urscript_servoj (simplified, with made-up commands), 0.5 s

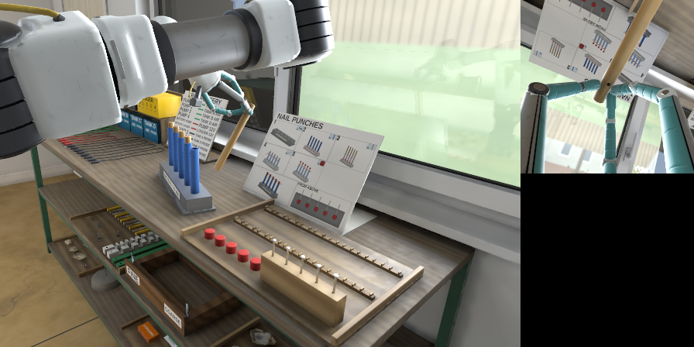R joints 109 46 -112 114 44 -91 23, 721 -303 322, 65 -48 -59, 63 77 7, 11, tips 0 -17 198, 4 8 196, -3 8 196. Torso joints 346. Base. Camera -264 -519 509, 93 16 -34, 18 -98 4
servoj([1.9002, 0.7972, -1.9540, 1.9949, 0.7663, -1.5955, 0.4029])
rq_move(239)
set_thumb([0.000, -0.017, 0.198])
set_index([0.004, 0.008, 0.196])
set_middle([-0.003, 0.008, 0.196])
set_torso([0.346])
set_base([0.000, 0.000, 0.0000])

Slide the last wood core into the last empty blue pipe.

servoj([1.8877, 0.4270, -1.9838, 1.7597, 0.6651, -1.7676, 0.5112])
rq_move(217)
set_thumb([0.000, 0.011, 0.187])
set_index([-0.020, -0.011, 0.181])
set_middle([0.021, -0.012, 0.181])
set_base([0.000, 0.000, -0.0001])
